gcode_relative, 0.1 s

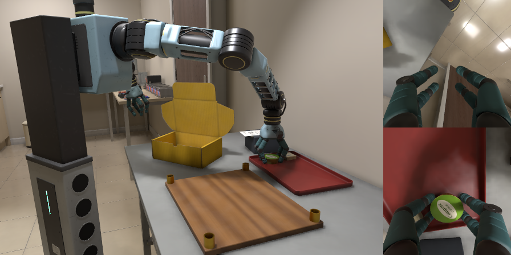R 432 -505 20, 0 0 -100, -64 77 0, 43, tips 19 -29 131, 19 30 131, -19 30 131, -19 -30 131. L 419 160 145, 20 -11 -97, 3 99 -11, 32, tips 19 24 131, 19 -24 131, -19 -24 131, -19 24 131. Base. Camera -570 -871 401, 79 57 -24, 58 -81 -4

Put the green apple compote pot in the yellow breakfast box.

T1 G91 G1 X0.0 Y0.0 Z0.0 A0.0 B0.0 C0.0 S34.1
T1 M100 (thumb) 0.0 1.5 0.0
T1 M100 (index) 0.0 -1.3 0.0
T1 M100 (middle) 0.0 -1.3 0.0
T1 M100 (ring) 0.0 1.3 0.0
T2 G91 G1 X0.0 Y0.0 Z0.0 A0.0 B0.0 C0.0 S32.3
